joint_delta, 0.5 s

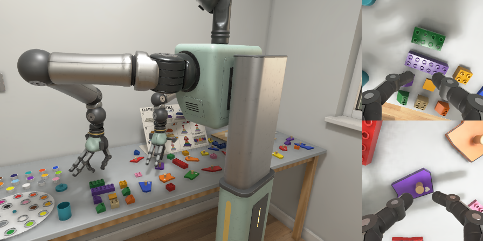R joints 78 13 -108 103 -69 -14 61, 387 6 56, -4 6 -100, -47 88 7, 25, tips 0 -22 145, 23 100 132, 0 20 147, -23 101 131. L joints 99 59 -124 119 -67 -11 -126, 411 328 111, 0 6 -100, -5 -100 -6, 24, tips 0 22 145, 23 -100 131, 0 -20 146, -23 -100 131. Torso joints 782. Base. Camera -459 695 608, 68 -67 -30, -70 -71 3

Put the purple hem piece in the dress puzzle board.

R478498486475521485475499t500500501i500504496m500500500r500503497 Lt500500500i500497497m500500500r500497497 B500500500
